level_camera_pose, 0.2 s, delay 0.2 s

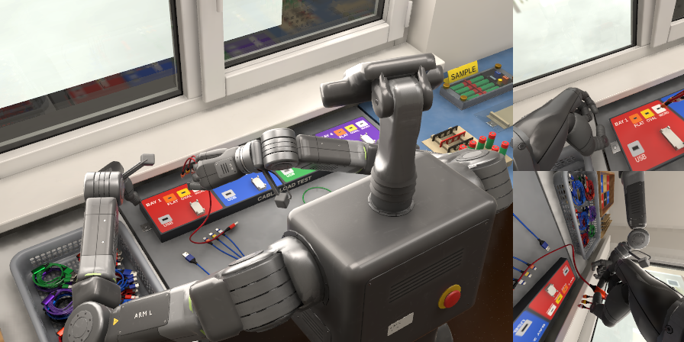R -111 979 1074, -39 64 66, -86 1 -51, 2, tips 18 34 106, 18 58 108, 6 45 63, -10 43 56, -22 42 51. L -280 1055 1111, 29 90 31, 51 13 -85, 13, tips 17 -27 106, 17 -67 108, 6 -43 75, -10 -40 66, -22 -39 60. Base. Camera 1160, 0 67 75, 100 0 0
R472745519461564566414501449002t500500500i500500500m500500500r500500500l500500500 L430764528529590531551513415013t500500500i500500500m500500500r500500500l500500500 B500500500

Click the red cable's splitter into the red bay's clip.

R467744527469579553414501449000t501508496i501492496r500499500l501499500 L430764528529591531550514415013
